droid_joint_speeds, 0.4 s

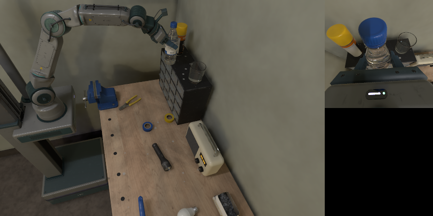R joints -20 25 -41 69 34 42 156, 758 -53 451, 78 -2 -62, -2 -100 0, 62. Torso joints 545. Camera 416 -854 947, 24 61 -76, 95 -30 7

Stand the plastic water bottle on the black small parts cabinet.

[0.36, 0.59, 0.07, -0.94, 0.16, 0.33, 0.22, 0.48, 0.000]
